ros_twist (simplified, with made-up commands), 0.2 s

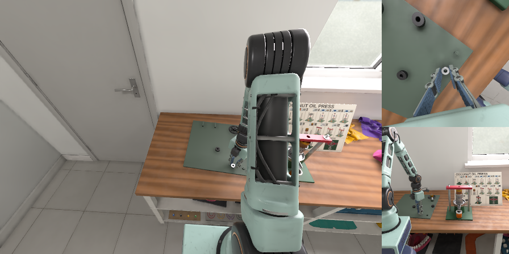R 423 -70 42, 0 0 -100, -74 -68 0, 23. Base. Camera 2 139 738, 70 4 -71, 6 -100 0

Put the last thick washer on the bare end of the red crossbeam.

twist: {linear: {x: 0.002, y: -0.010, z: 0.130}, angular: {x: 0.00, y: 0.00, z: 0.00}}
gripper: {position: 0.020}
cmd_vel: {linear: {x: 0.000, y: 0.000}, angular: {z: 0.00}}
